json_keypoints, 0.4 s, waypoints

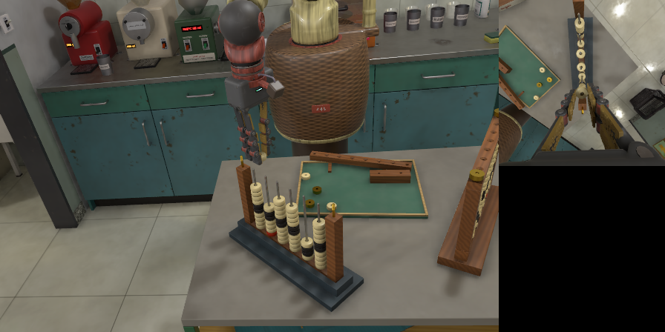R 727 -168 285, -1 0 -100, 70 -71 -1, 24. Base. Camera 1549 -78 781, -83 -12 -54, -6 99 -12
{"arm": {"points": [728.2, -168.2, 405.1, 711.7, -151.9, 285.3, 742.7, -183.5, 284.9]}, "base": [0.0, 0.0, 0.000]}

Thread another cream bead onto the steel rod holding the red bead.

{"arm": {"points": [736.1, -162.2, 358.5, 722.0, -147.7, 238.7, 749.0, -175.3, 238.4]}, "base": [0.2, 0.0, 0.000]}
